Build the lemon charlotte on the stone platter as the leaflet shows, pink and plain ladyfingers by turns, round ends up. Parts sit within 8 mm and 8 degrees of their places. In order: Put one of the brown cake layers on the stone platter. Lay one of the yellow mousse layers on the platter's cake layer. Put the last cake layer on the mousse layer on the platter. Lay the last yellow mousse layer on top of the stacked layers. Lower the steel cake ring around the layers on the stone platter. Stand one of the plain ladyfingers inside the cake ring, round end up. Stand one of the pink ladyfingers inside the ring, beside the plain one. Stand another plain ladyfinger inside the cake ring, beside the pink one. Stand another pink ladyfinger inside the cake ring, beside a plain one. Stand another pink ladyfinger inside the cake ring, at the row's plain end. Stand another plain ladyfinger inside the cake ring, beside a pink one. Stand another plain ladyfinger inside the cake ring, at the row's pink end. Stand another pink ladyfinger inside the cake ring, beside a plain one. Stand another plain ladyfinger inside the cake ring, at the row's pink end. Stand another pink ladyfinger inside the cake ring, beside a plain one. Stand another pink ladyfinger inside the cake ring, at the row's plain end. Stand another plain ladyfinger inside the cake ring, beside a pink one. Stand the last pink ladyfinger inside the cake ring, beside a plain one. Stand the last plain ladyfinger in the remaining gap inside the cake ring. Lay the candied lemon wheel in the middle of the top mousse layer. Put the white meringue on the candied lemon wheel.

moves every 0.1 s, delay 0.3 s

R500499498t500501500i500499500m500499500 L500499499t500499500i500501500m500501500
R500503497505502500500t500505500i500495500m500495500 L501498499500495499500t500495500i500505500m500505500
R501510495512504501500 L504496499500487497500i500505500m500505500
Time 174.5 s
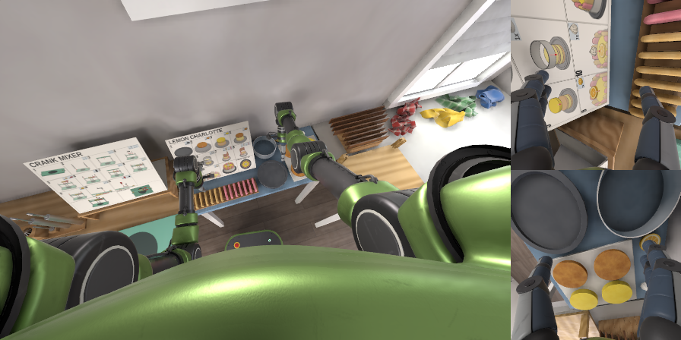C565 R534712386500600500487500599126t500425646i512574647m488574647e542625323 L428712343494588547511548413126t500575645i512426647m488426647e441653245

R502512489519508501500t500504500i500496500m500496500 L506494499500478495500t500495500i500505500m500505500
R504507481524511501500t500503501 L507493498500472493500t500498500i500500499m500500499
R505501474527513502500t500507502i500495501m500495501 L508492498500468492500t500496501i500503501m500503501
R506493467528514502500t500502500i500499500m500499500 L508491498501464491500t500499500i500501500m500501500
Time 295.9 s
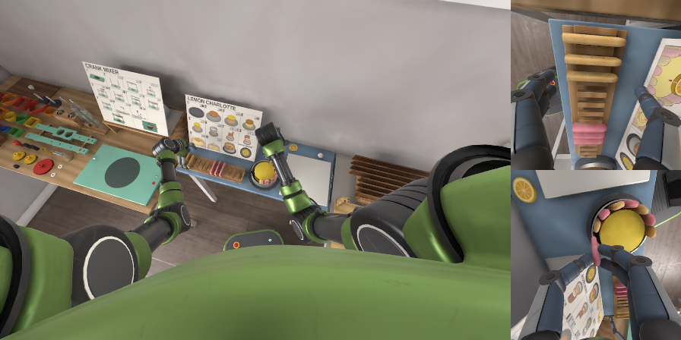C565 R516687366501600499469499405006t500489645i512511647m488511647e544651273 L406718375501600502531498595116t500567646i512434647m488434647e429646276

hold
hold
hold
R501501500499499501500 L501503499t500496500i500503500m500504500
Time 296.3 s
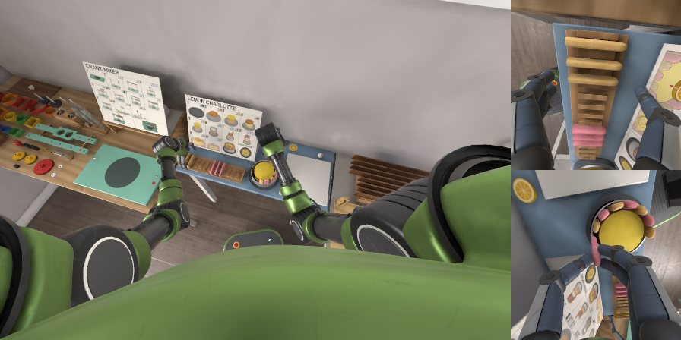C565 R516687366501600499469499405006t500489645i512511647m488511647e544651273 L405718375500600500530500595116t500567646i512434647m488434647e428645278

R501503500498498501500 L501506498t500488500i500511500m500512500
R501508501496496501500 L501512498i500511500
R501513501496495502500 L500516499t500489500i500511500m500511500
R501518500496495501500 L500516499t500490500i500511500m500510500
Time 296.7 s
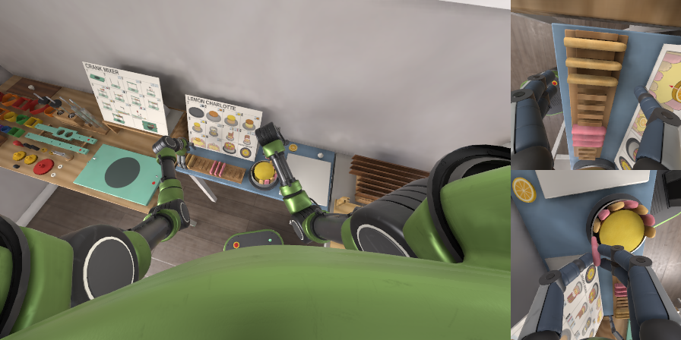C565 R516687366500600498469499405006t500489645i512511647m488511647e544651273 L405718375500600500530500595112t500565646i512436647m488436647e429645278

R500522499 L500513499t500497500i500502500m500502500
R500524498 Lt500498500i500501500m500502500
R500526497 L501503499t500499500i500500499m500501500
R500529498 Lt500496500i500503500m500503500
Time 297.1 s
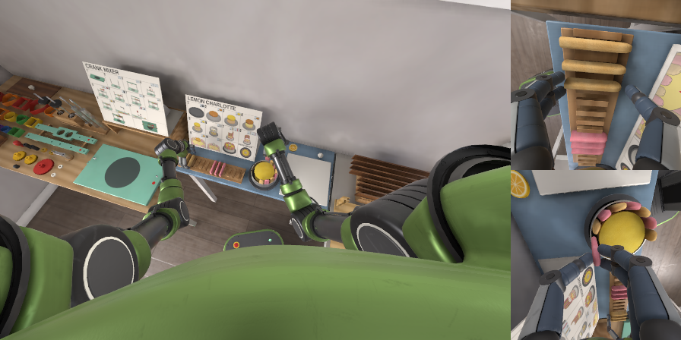C565 R516691367499600494474494404006t500489645i512511647m488511647e544651274 L405723375500600500530500595084t500551646i512450647m488450647e428644279

R501531499 Lt500501500i500499500m500500499
R501530500 Lt500497500i500502500m500503500
R501527500t500511495i500489495m500489495 Lt500497500
R500519499 Li500503500
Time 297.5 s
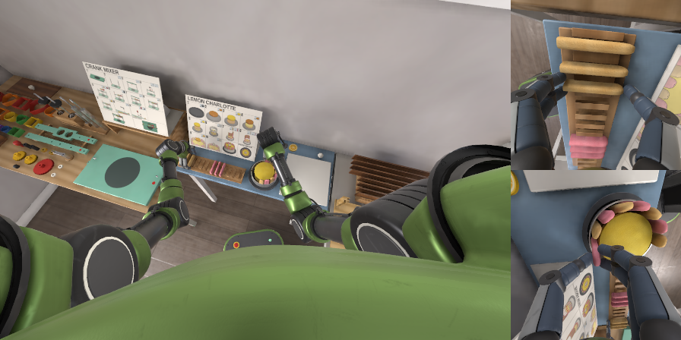C565 R516699366499600493475493404005t500489645i512511647m488511647e544651273 L405724375500600500530500595082t500549646i512450647m488451647e428644280

R500512499 Lt500497500i500503500m500503500
R500506499 Lt500497500
Li500503500m500503500
Lt500496500i500503500
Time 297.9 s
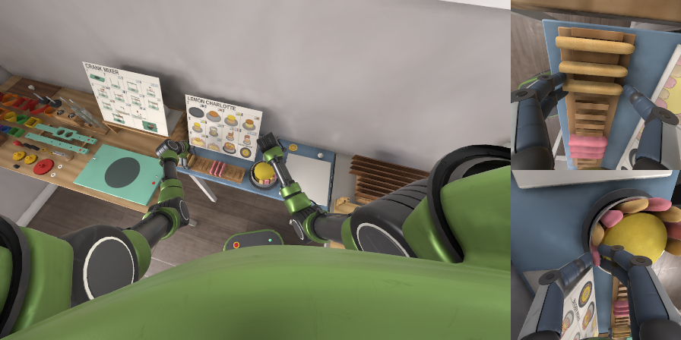C565 R516707366499600493475493404005t500489645i512511647m488511646e544651273 L405724375500600500530500595080t500548646i512451647m488452647e428644280

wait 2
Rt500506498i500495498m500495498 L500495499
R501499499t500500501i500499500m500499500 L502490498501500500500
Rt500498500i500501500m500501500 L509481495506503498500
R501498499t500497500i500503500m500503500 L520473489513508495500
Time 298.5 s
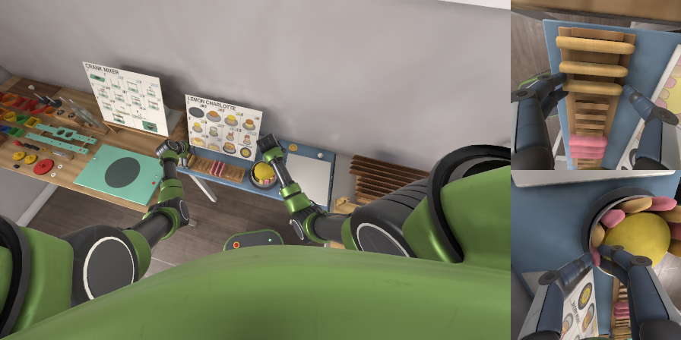C565 R515708367499600493475493403005t500488645i512511647m488511646e544651273 L405724375500600500530500595079t500548646i512451647m488452646e428644280

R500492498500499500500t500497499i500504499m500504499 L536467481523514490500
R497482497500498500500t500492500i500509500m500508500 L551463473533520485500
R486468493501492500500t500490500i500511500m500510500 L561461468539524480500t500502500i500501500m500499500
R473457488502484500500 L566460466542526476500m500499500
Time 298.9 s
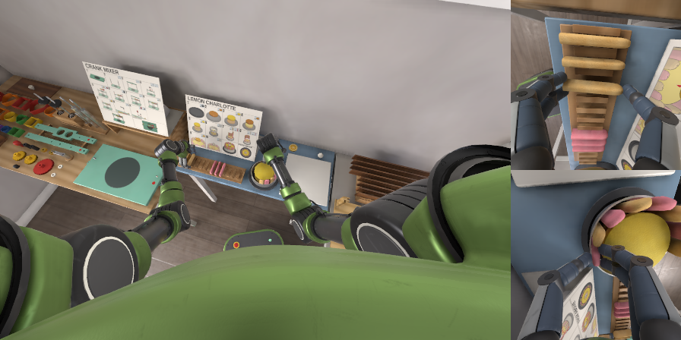C565 R516708366499600493475493404010t500486646i512512647m488513647e544651273 L407720374502600505532495595079t500548646i512451647m488453646e430646275

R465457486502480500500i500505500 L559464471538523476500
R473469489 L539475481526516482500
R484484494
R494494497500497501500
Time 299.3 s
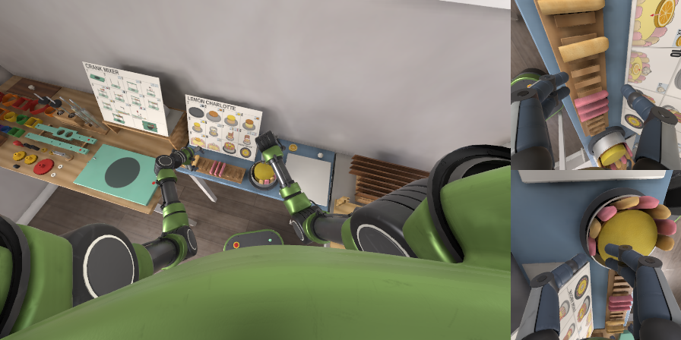C565 R513702366500600494478494403026t500478645i512521647m488521647e544651272 L421711368520593531546463581075t500546646i512454647m488454647e436652255

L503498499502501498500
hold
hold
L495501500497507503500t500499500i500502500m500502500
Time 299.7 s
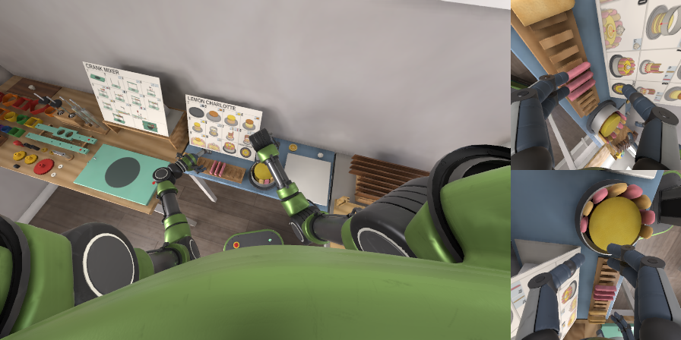C565 R505693363501600495494495400032t500475645i512524647m488524647e543651272 L434703363542576549549435558077t500548646i512454647m488454646e439653249

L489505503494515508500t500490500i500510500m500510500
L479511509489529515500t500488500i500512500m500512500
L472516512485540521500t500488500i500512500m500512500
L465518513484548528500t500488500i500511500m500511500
